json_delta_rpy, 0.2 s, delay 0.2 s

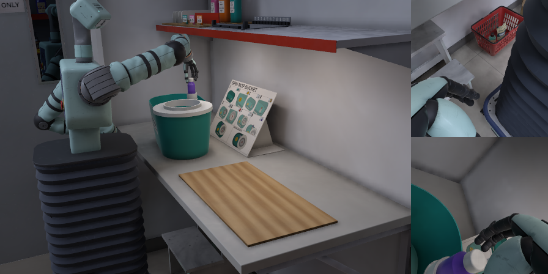R 490 214 1166, 0 1 -100, 72 70 1, 52, tips 13 7 105, 18 72 106, 4 71 105. L 88 244 770, -54 -35 -77, -84 22 49, 81, tips 13 10 103, 18 -89 104, 3 -90 105. Base. Camera -94 -1700 1501, 30 91 -29, 94 -33 -5

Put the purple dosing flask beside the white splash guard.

{"right": {"position": {"x": -34.4, "y": -20.5, "z": 8.2}, "grip": 0.99}}
